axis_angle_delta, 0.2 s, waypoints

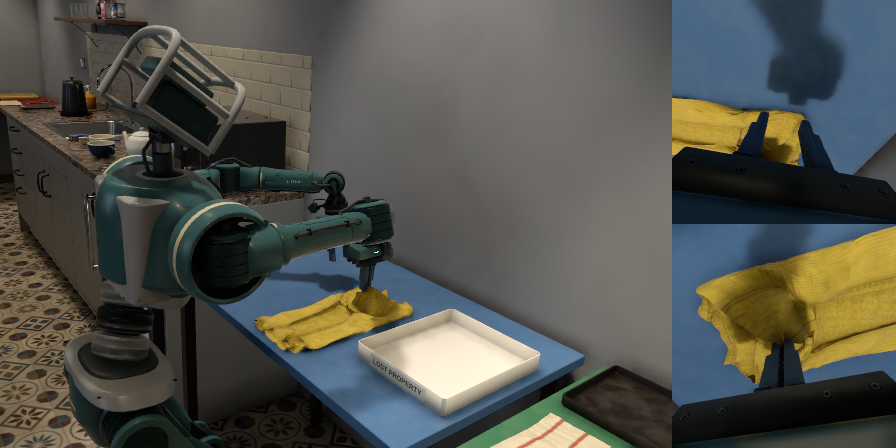R 560 -11 877, 0 8 -100, -100 -2 0, 3. L 587 139 907, 3 -16 -99, 100 1 3, 39. Base. Camera -388 -1090 1507, 58 75 -31, 80 -60 5

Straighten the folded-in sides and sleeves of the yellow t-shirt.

right position: 0.1 -0.8 0.9; rotation: -0.97 -0.22 -0.08 0.9; gripper: 0.0
left position: 0.1 -0.4 -0.1; rotation: 0.59 0.47 -0.66 0.8; gripper: 3.9
base: 0.0 0.0 0.0
